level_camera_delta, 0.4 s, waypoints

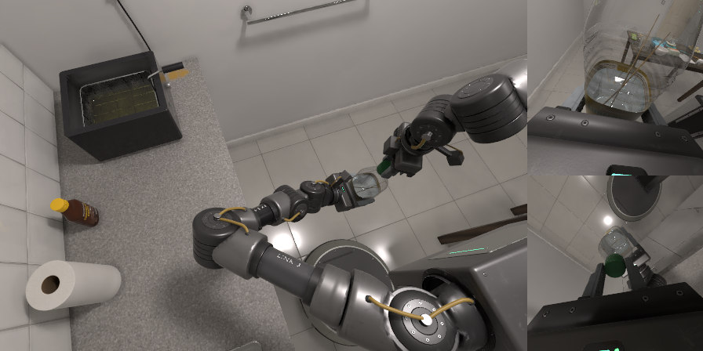R 329 615 270, 0 100 0, -25 0 -97, 36. L 336 792 271, 91 34 24, 26 0 -97, 77. Camera 915, 2 93 37, 100 -2 0

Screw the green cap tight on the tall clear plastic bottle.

R500500500500502501525 L500499500500498500491
